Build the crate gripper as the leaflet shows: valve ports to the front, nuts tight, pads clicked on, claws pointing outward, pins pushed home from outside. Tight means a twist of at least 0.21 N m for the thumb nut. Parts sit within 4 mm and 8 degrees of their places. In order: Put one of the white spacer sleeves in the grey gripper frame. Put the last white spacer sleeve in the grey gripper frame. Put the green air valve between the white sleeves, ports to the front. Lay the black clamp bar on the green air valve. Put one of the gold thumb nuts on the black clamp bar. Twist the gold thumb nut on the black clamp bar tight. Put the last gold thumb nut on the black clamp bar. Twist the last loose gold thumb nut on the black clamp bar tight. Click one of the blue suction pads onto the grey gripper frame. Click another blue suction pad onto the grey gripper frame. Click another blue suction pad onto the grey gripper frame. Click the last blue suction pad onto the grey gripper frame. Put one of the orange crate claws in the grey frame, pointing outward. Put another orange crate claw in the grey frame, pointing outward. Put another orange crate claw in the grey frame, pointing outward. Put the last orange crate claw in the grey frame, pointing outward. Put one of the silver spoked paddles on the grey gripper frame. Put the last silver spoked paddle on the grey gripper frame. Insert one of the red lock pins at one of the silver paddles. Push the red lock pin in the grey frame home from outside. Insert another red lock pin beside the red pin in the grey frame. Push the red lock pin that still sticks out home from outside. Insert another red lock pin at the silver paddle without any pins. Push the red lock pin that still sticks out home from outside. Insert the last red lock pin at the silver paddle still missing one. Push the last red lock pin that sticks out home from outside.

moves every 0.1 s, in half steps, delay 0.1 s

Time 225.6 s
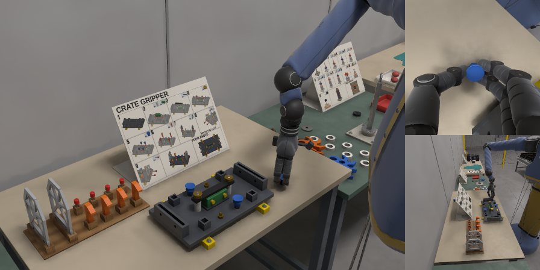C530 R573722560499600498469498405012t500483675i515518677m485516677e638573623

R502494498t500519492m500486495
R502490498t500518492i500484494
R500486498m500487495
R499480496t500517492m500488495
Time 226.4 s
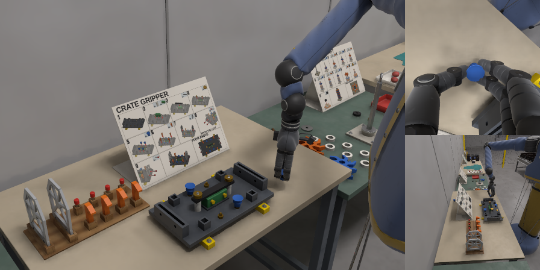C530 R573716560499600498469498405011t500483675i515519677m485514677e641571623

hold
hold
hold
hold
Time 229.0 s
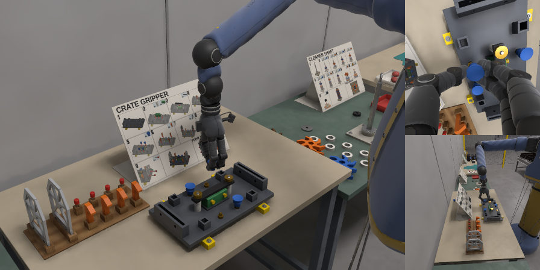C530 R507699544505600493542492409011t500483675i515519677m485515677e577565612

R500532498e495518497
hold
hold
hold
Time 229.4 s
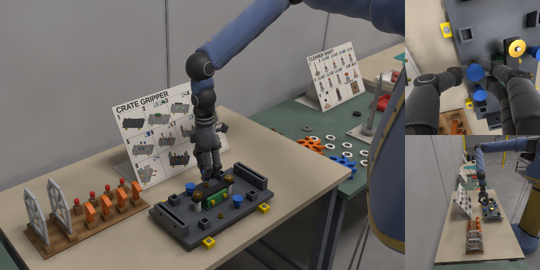C530 R505707544505600493544491411011t500483675i515519677m485515677e573568610

R501508496
R501518496
R501520496
R502516498
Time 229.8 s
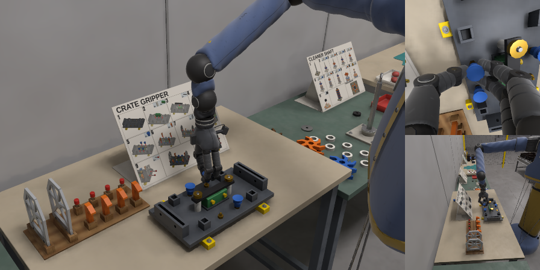C530 R505709543505600493544491411011t500483675i515519677m485515677e573570610

R504516497
R502514498
R502508498
hold
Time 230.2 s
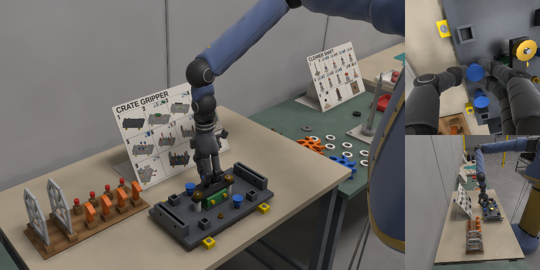C530 R505712543504600493544491411011t500483675i515518677m485515677e572572610

Rt500517493i500484494
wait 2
R504502497
R504500497
R504496497
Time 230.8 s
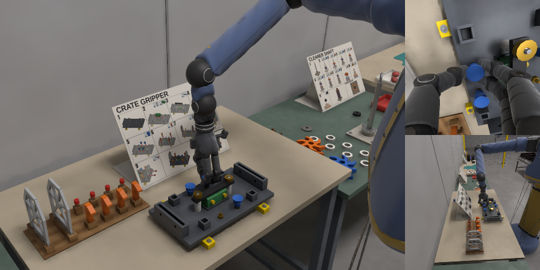C530 R505712543504600493544491411011t500483675i515518677m485515677e572572610

R504492497
hold
hold
Rt500512495i500488496m500492498
Rt500504498i500496498m500497499
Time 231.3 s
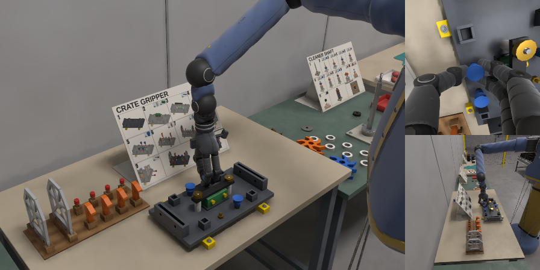C530 R505712543504600493544492411012t500483675i515518677m485515677e572572610

Rt500499500i500501500m500501500
R502494498t500498500i500502500m500502500
Rt500497500i500503500m500504500
Rt500497500i500504500m500504500
Rt500491500i500509500m500511500
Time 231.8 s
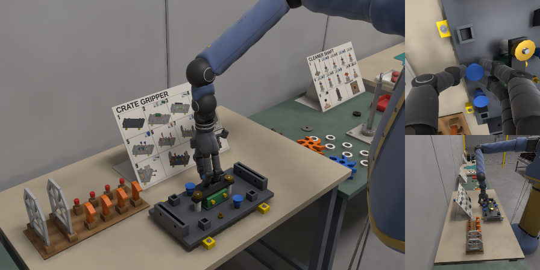C530 R505712543504600493544492411018t500479676i515521678m485519678e572571610

Rt500492501i500507500m500511500
Rm500507500
hold
Rt500499500
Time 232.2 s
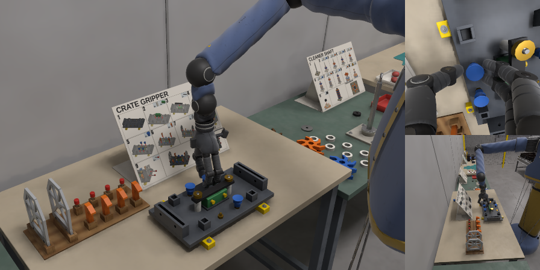C530 R505712543504600493544491411035t500471676i515529678m485529678e572571610

Rt500499500
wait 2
R502472498t500498500i500502500m500502500
R500446500502502500500e509474506
R496432509502516500500t500498500e518466511
R492428522500534500500e532466516
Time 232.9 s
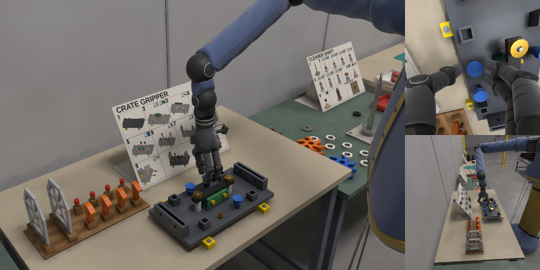C530 R505706544504600493543492410038t500469676i515530678m485530678e574569610

R485416546500546500500
R478406564500552500500
R475402577502550500500
R474404581502542500500e539460512
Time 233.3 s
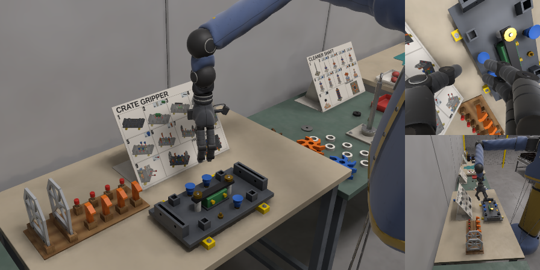C530 R501689553501600492514492401040t500468676i515530678m485530678e582561614

R473408585502536500500e533456510
R471410588502530500500
R470412592504526499500
R472418593504524499500
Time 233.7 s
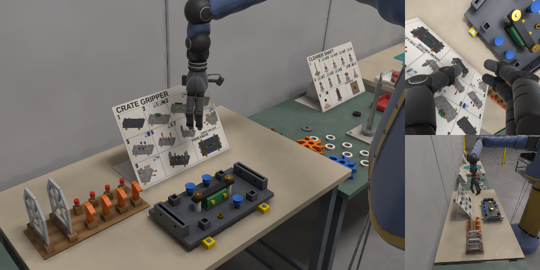C530 R495670572499600493486493401040t500468676i515530678m485530678e591552617

R469422598504522499500
R468430603504522499500
R466440605504522499500e491476494
R463450610504520499500e477470488
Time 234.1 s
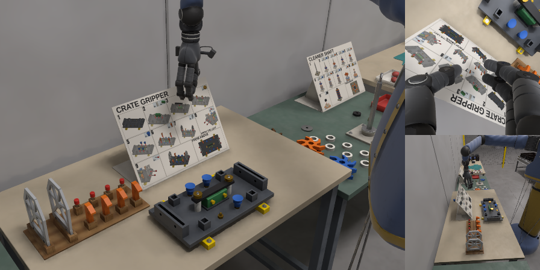C530 R489654593499600495470494405040t500468676i515530678m485530678e594547618

R462466614504518499500e461456481
R461480616504518499500e448450476
R459498619506516499500e442474475
R461516616506514499500e432506475
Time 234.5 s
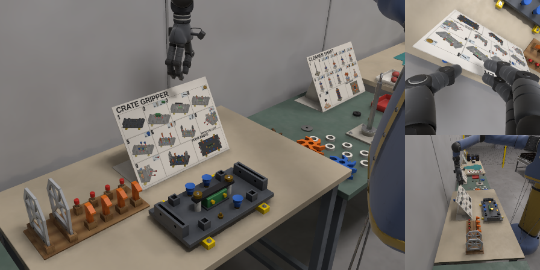C530 R481647618499600495456495410040t500468676i515530678m485530678e588538614

R468540611e432530477
R472560604506504501500e430540476
R484584589506498501500
R492598569504492501500
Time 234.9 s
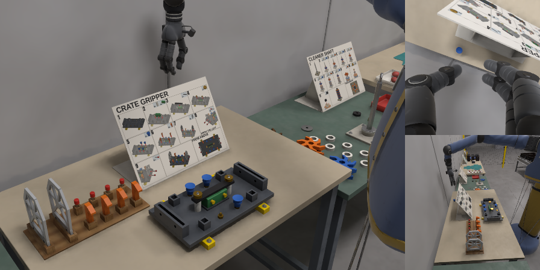C530 R473655643500600497450497414040t500468676i515530678m485530678e574541610

R504608548504486501500
R510612531505484503500
R516620519505486503500
R521624512502490502500
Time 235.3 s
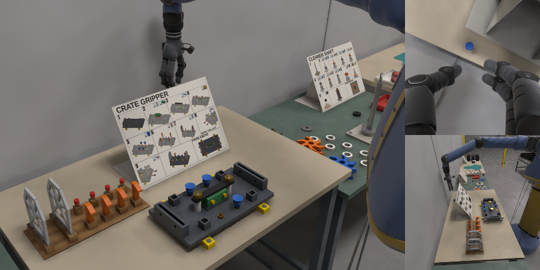C530 R473677655500600498457498410040t500468676i515530678m485530678e566554607

R522624500502500502500
R525620491502512502500
R526596487502520502500
R523568483502524502500
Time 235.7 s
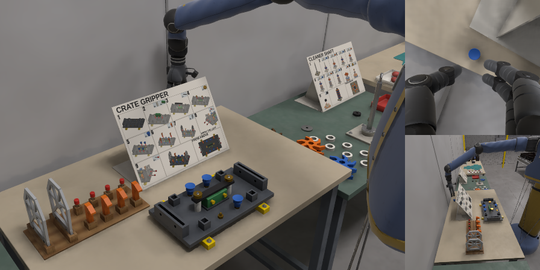C530 R477703657500600498456498410040t500468676i515530678m485530678e564569606

R515534485500518502500
R506510491
hold
hold
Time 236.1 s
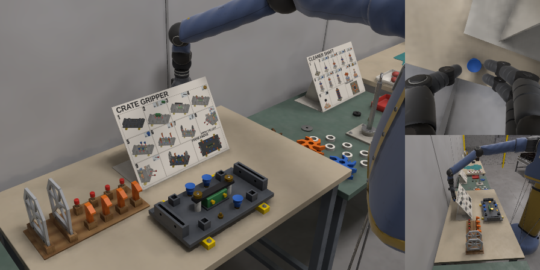C530 R480713655499600499446498416040t500468676i515530678m485530678e567575607

R501516496
R502536498
R502544498
R502540498
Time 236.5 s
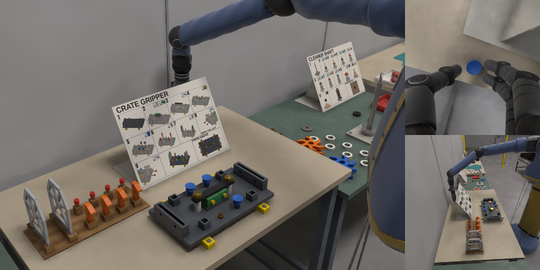C530 R480717655499600498446498416040t500468676i515530678m485530678e565578605

R504522497
R503504495502500500500
hold
hold
